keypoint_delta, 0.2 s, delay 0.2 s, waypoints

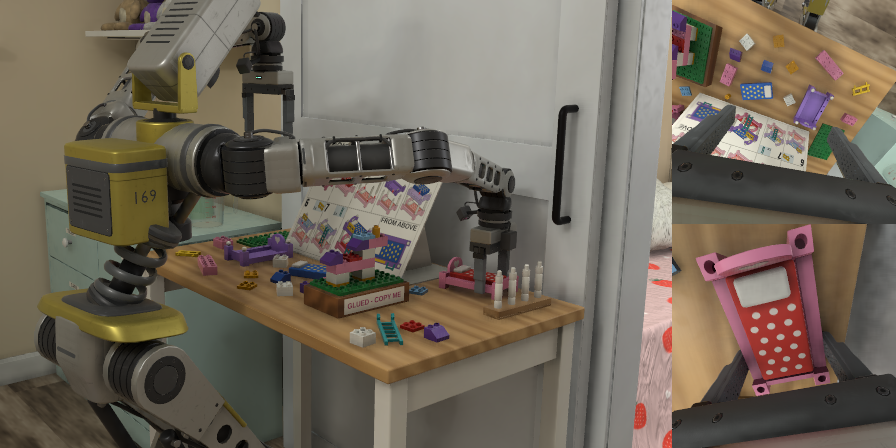R 323 476 1617, 0 100 0, 64 0 77, 83. L -143 175 1743, 0 100 0, -74 0 68, 110. Base. Camera 498, 0 21 98, 100 -1 0

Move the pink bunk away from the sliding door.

R488458485528500495472499506 B500500500
